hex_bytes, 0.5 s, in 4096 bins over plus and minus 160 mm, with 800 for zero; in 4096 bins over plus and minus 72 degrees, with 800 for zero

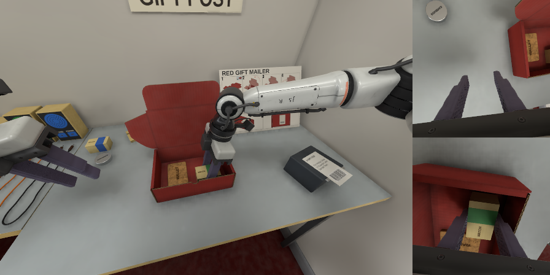R 4 397 280, -20 98 -5, 22 0 -98, 48. L -300 286 192, 18 95 26, 95 -24 21, 50. Base. Head -9 40. Camera 433, 0 64 76, 100 0 0

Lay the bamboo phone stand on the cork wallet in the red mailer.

81080684580080080081A8008008008008008009B9800800800800800
